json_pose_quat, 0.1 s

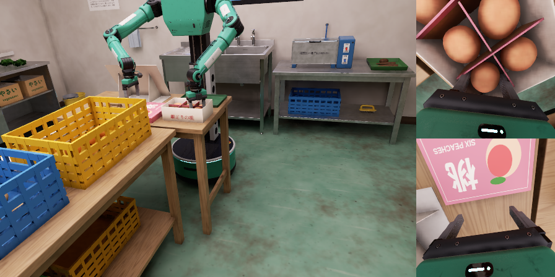R 632 -182 911, 0 -1 -100, 100 1 0, 110. L 665 274 854, 0 0 -100, -71 70 0, 65. Base. Camera 2125 919 1435, -84 -34 -43, -35 94 -7
{"right": {"position": [0.632, -0.182, 0.911], "rotation": [0.004, 0.705, 0.710, -0.001], "gripper": 0.110}, "left": {"position": [0.665, 0.274, 0.854], "rotation": [0.001, 0.387, -0.922, 0.000], "gripper": 0.065}, "base": [0.000, 0.000, 0.000]}

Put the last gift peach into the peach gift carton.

{"left": {"rotation": [0.002, 0.391, -0.921, 0.000], "gripper": 0.080}}
